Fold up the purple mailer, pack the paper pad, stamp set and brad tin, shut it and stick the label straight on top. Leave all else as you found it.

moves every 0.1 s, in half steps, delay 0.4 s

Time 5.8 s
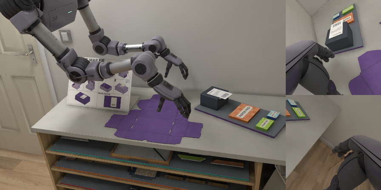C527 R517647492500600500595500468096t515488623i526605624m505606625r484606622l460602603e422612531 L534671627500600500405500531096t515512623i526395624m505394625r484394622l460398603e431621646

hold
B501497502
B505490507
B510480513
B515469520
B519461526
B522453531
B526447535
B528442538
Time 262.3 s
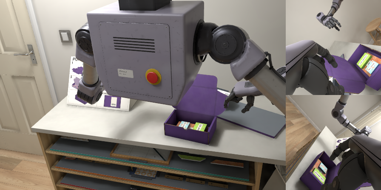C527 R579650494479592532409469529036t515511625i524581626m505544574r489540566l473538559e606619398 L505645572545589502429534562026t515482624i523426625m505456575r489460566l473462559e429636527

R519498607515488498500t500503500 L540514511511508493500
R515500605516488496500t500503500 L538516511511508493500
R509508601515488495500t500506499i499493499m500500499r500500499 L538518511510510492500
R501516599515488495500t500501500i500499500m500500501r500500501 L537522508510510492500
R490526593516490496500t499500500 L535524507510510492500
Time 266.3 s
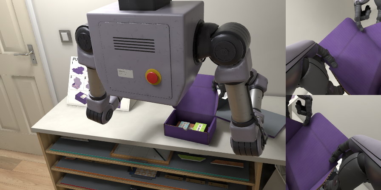C527 R575659544485595527484471594025t515518624i523574626m505544575r489540567l473538559e572648436 L527659569531595503414529459026t515482624i523426626m505456575r489460566l473462559e442648503

R500492496532498505500t502490500i501513500 L497492498510502471500t502509501i501487500
R502492492538498511500t502491501i501512500 L493492496512500465500t502509500i501489499
R504494493537500513500i501506500 L493494500510500461500t502506500
R509494496535504516500 L492494505505498461500t502504500
R512496496531506521500t500508500i500495500m500500499r500500499 L489496507501494463500t500495500i499504501m500500499
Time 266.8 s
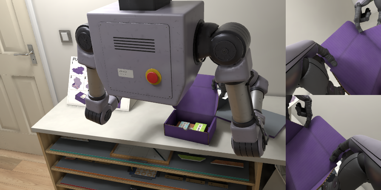C527 R575658544482591537483460590036t516512624i524582626m505544575r489540567l473538559e572648432 L527658569540591507417539461035t515487624i524418626m505456575r489460566l473462559e438648501

R515500495526508527500t500524498i498480499m500500497r500500497l500500498 L488498509493490465500t500483499i499515500m500500497r500499498l500500499
R516502496517512529500t501538493i497466494 L488502512485488467500t501470496i498527497r500500497l500500497
R516502500505514531500t503536490i497466490m500500497r500500497l500500497 L492504514477488477500t503462490i497535490m500500497r500500497
R514504504495514532500t500481502i501516502m500500502r500500502l500500502 L494504513472488485500t500512501i501490501m500500502r500500502l500500502
R511506505486512531500t499469506 L498504511468488495500t499527504r500500503
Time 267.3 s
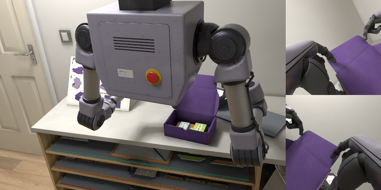C527 R577655543469573561495434575033t515514624i523580626m505544573r489540565l473538559e567648424 L526655570567573511436565460036t515488624i524418626m505456573r489460565l473462559e434648492

R507506504481510528500 L499506509464490501500t499526504
R499512502474506524500t498480501 L502512501464492509500t498520501
R490516497469504523500t497478500 L503516490465496511500t497521501
R481518493469500521500t496476500 L505518480467500512500t497523501
R470520488473494517500t495474500 L507522469470506515500t496525501
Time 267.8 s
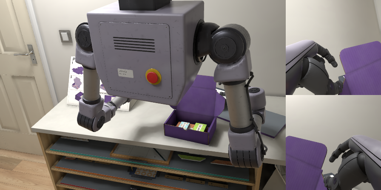C527 R580655545457566562522441578022t518525624i524581626m505544574r489540566l473538559e568647423 L525655573575566501449559437023t517475623i524419626m505456574r489460566l473462560e434648492

R462524482481486507500t494473500 L507526458481514512500t494526500
R458528477487480502500t493475500 L507528450492520509500t492526499
R458514477497476498500t498489499 L506514452501524503500t497509499
R464510478503474495500t501499500 L503508457506526501500t501500500
R465514474504474493500t502505501 L498514457509526501500t503494501
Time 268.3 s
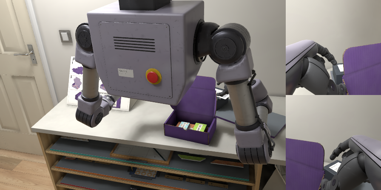C527 R575658542445571544527465590044t514504624i524583626m505544574r489540566l473538560e572647425 L526658568568571480442535426043t515495624i524418626m505456574r489460566l473462560e432647497

R464520471507472492500t503508501 L495520455510526499500t504491501
R470522472510474492500t504510501 L494524459511526497500t505490501
R473524474510476492500t505510501 L492524463511526497500t505489501
R483518482506484494500t505509501 L495518474508516498500t506490501
Rt504509501 Lt506490501
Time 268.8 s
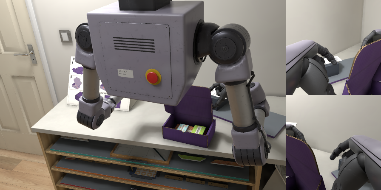C527 R566661536440573532506464593052t511496623i524583626m505544574r489540566l473538560e570647425 L526661557561573470428536441051t510503623i524418626m505456574r489460566l473462560e434647495

R497504498t504508500 Lt506491500
Rt504508500 Lt506491500
hold
Rt503506500 Lt505493500
hold
